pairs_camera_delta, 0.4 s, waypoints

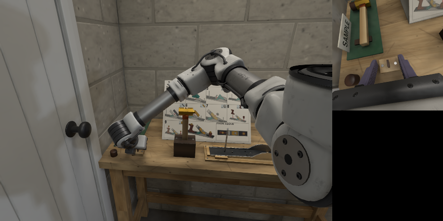R -122 156 758, 9 38 92, 99 4 -11, 50. Base. Camera 1294, -1 -92 -39

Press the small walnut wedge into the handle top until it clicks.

position x=+1 y=+3 z=+3 rotation rx=+0.0 ry=+0.4 rz=+0.2 grip=-21
